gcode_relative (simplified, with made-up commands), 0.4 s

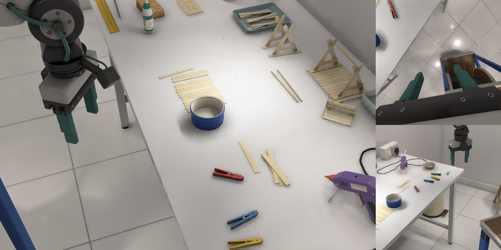R 607 238 1024, 0 0 -100, 0 -100 0, 70. Camera 972 -259 1585, -23 68 -70, 95 30 -2

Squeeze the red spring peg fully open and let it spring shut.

G91 G1 X56.3 Y51.7 Z-46.2 A-0.1 B0.1 C-0.5 S35.0
